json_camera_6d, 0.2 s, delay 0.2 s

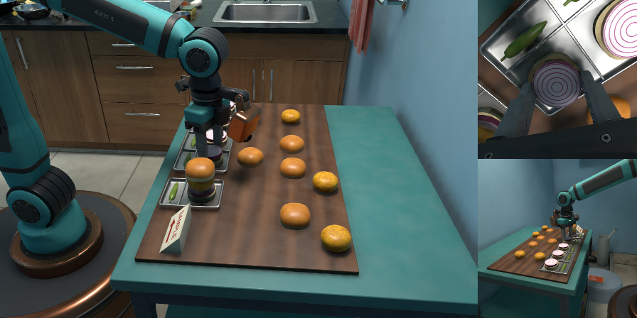R -64 -23 889, 2 84 55, 51 -48 72, 51. Base. Camera 518, -1 -84 -55
{"arm": {"position": [-0.064, -0.023, 0.889], "rotation": [-0.863, -0.266, 0.430, 0.505, -0.481, 0.716], "gripper": 0.051}, "base": [0.000, 0.000, 0.000]}

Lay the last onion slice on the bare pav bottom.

{"arm": {"position": [-0.064, -0.017, 0.894], "rotation": [-0.863, -0.265, 0.430, 0.505, -0.482, 0.716], "gripper": 0.049}, "base": [0.000, 0.000, 0.000]}
